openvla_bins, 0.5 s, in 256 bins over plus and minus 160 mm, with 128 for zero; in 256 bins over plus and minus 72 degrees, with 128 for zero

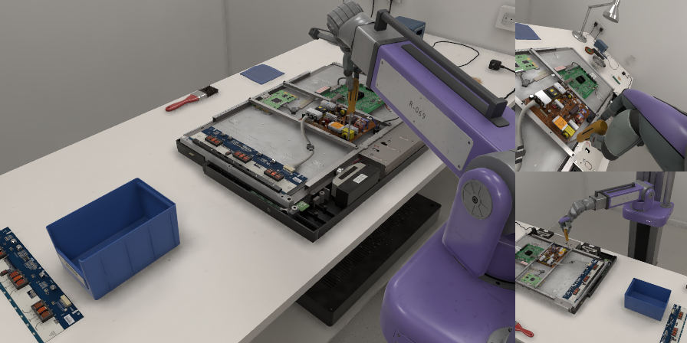R 252 -230 1220, 2 81 59, 60 -48 64, 2, tips 15 30 121, 16 62 122, 7 32 70, -8 29 64, -17 31 57. Camera 1596, -2 -80 -59

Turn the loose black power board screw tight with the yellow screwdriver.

129 128 127 126 48 68 0 128 128 128 128 128 128 128 128 128 128 128 128 128 128 128
